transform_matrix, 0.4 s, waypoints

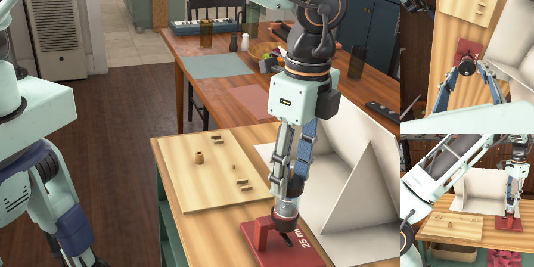R 624 123 165, 0 0 -100, 23 97 0, 56. Base. Camera 770 -431 566, -43 75 -50, 87 50 1
matrix: -0.974 0.228 -0.005 0.624 0.228 0.974 0.000 0.123 0.005 -0.001 -1.000 0.165; gripper: 0.056
base: 0.000 0.000 0.000

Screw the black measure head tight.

matrix: -0.975 0.224 -0.007 0.623 0.224 0.975 0.003 0.122 0.008 0.001 -1.000 0.164; gripper: 0.044
